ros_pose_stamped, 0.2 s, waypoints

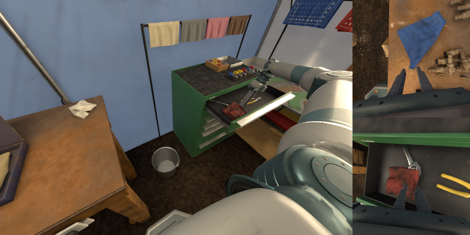R 464 -771 61, 8 29 -95, 3 -96 -29, 26. L 480 736 171, 0 14 -99, 98 18 2, 38. Base. Head -30 45. Camera 124 -41 587, 61 -35 -71, -50 -87 0
right_pose: {position: {x: 0.4636, y: -0.7706, z: 0.0611}, orientation: {x: -0.988, y: -0.008, z: -0.041, w: 0.148}}
right_gripper: {position: 0.0259}
left_pose: {position: {x: 0.4795, y: 0.7357, z: 0.1714}, orientation: {x: -0.639, y: -0.766, z: -0.054, w: 0.047}}
left_gripper: {position: 0.0379}
base: {forward: 0.0000, left: 0.0000, turn_left: 0.000}
head: {pan: -0.523, tilt: 0.784}

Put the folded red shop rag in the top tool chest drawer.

right_pose: {position: {x: 0.4628, y: -0.7634, z: 0.0735}, orientation: {x: -0.992, y: -0.008, z: -0.035, w: 0.122}}
left_pose: {position: {x: 0.4797, y: 0.7357, z: 0.1713}, orientation: {x: -0.639, y: -0.766, z: -0.053, w: 0.046}}
head: {pan: -0.522, tilt: 0.784}
